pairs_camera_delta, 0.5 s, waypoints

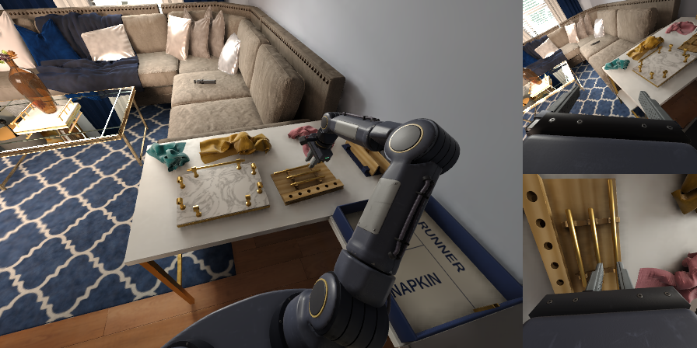R 204 -50 859, -16 53 83, -30 -83 47, 24. L -551 85 326, 12 -38 92, 88 47 9, 110. Base. Head -19 47. Camera 669, 0 -68 -74

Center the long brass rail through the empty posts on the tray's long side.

R: position x=+48 y=-14 z=+35 rotation rx=+3.3 ry=+1.1 rz=-1.6 | L: position x=-1 y=+0 z=+0 | base forward=+0 left=+0 turn_left=+0.0
